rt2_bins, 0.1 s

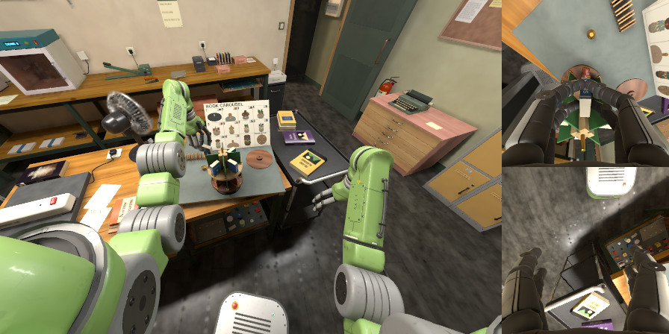R 469 -247 215, 0 0 -100, 0 100 0, 126, tips 18 -74 147, 18 74 147, -18 74 147, -18 -74 147. L 659 336 272, -1 -20 -98, 96 -27 5, 0, tips 19 6 146, 18 -7 146, -18 -15 146, -18 15 146. Base. Head 10 48. Camera 113 15 790, 66 12 -75, 17 -98 0

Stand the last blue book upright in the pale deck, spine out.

0 128 128 128 128 128 128 0 128 128 128 128 128 128 128 128 128 128 128 128 129 120 129 129 130 119 255 128 128 128 128 128 128 128 128 128 128 128 128 128 128 128 128 128
